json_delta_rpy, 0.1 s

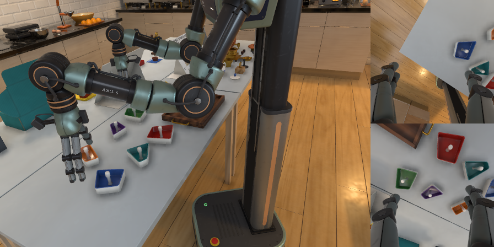R 469 -224 248, 0 0 -100, 0 100 0, 126, tips 0 -75 146, 12 74 147, -12 74 147. L 539 313 284, 0 0 -100, 0 -100 0, 126, tips 0 75 145, 12 -74 147, -12 -74 147. Base. Camera 309 859 686, -7 -85 -53, -99 13 -7

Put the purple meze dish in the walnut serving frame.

{"base": {"forward": 8.0, "left": -0.2, "turn_left": 0.9}}
